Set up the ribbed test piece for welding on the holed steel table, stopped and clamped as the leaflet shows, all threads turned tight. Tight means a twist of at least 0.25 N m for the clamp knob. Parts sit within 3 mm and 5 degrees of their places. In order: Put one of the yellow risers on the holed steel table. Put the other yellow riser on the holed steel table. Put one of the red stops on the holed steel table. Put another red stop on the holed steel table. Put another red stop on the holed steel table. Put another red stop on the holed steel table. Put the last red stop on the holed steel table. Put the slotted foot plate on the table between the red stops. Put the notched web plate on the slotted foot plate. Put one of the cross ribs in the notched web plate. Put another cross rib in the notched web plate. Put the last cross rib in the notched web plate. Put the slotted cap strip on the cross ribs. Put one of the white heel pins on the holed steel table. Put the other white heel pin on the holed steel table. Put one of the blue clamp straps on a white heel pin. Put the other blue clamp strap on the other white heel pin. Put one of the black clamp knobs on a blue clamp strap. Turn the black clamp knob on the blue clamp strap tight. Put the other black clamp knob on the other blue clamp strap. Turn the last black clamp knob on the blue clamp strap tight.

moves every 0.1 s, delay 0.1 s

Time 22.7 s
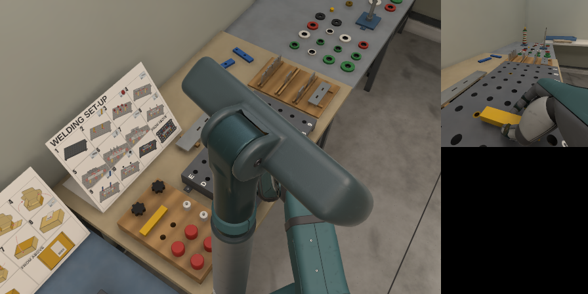C553 R519790446446576536556500583009t515530624i515564625m506545563e539676358

R500504499
hold
hold
R500500499t501511497i502488497
Rt500504499i500496499
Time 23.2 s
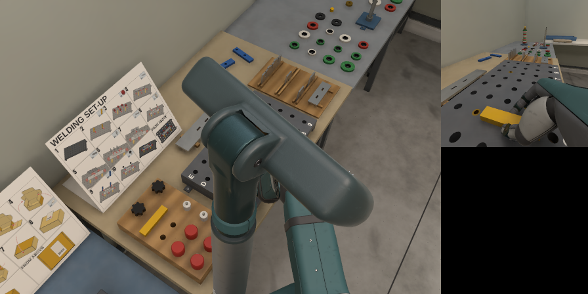C553 R519791446446576536556500583010t515530624i515565625m506545563e538677358

Rt500499500i500501500
Rt500497500i500503500
Rt500495500i500504500
Rt500493500i500505500m500499505
Rm500500506
Rt500497500i500502500m500501507
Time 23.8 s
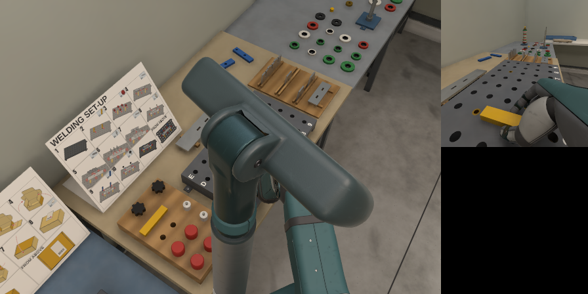C553 R519791445446576536556500583017t515525624i515570625m506544565e538677358

R500498500m500500506
R498486499m500500502
R494475496500499500500t500501500i500499500m500499504
R481477487500496499500m500500502
